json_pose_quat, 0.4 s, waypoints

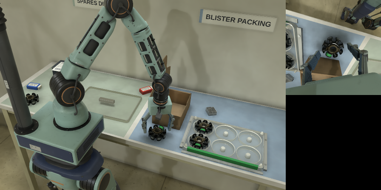R 269 -289 44, 11 7 -99, -50 87 1, 106. Base. Camera -660 -565 897, 77 29 -56, 36 -93 1
{"arm": {"position": [0.269, -0.289, 0.044], "rotation": [0.062, -0.258, 0.964, 0.020], "gripper": 0.106}, "base": [0.000, 0.000, 0.000]}

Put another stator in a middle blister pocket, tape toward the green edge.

{"arm": {"position": [0.268, -0.288, 0.038], "rotation": [0.063, -0.258, 0.964, 0.019]}}
